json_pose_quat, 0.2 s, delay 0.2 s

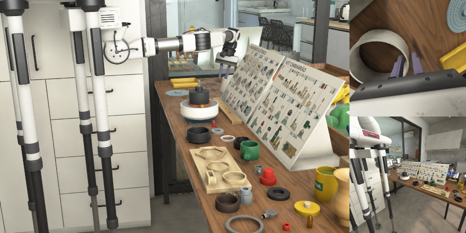R 855 165 75, -17 12 -98, -77 60 21, 22. Base. Camera -273 -1662 527, 40 87 -29, 90 -43 -3
{"arm": {"position": [0.855, 0.165, 0.075], "rotation": [0.050, 0.435, -0.894, -0.094], "gripper": 0.022}, "base": [0.000, 0.000, 0.000]}

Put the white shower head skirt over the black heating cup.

{"arm": {"position": [0.853, 0.166, 0.067], "rotation": [0.049, 0.435, -0.894, -0.094]}}
